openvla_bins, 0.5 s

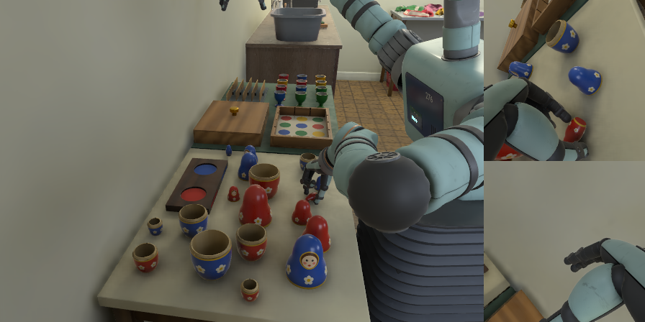R 4 -390 905, 1 87 49, -100 1 1, 81, tips 13 -10 103, 18 89 104, 3 90 105. L 167 81 859, -13 89 44, 42 45 -79, 17, tips 12 -18 105, 13 -60 105, 5 -37 62. Base. Camera 508, -1 -87 -49

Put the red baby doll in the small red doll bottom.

128 128 128 128 128 128 255 128 128 128 128 128 128 128 128 128 128 129 127 152 146 83 55 128 128 128 128 128 128 128 128 128 128 128 128
